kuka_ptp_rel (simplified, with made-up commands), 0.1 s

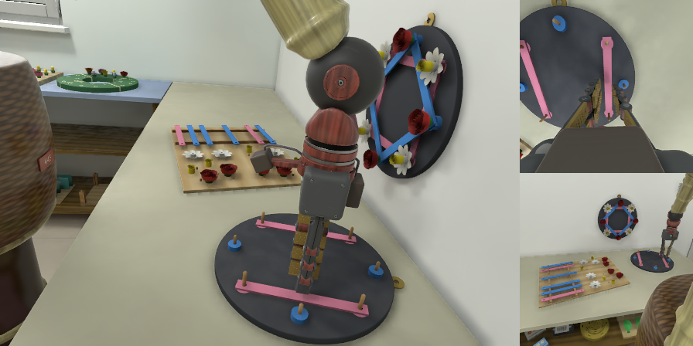R joints 27 51 24 65 0 40 -9, 664 -314 838, 0 0 -100, -31 -95 0, 22. Torso joints 313. Base. Camera 513 -656 1161, 18 89 -42, 98 -15 10

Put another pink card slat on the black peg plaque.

PTP_REL {A1 -1.42, A2 -1.52, A3 0.57, A4 1.46, A5 -0.01, A6 -0.52, A7 -1.66}
GRIP(27.2)
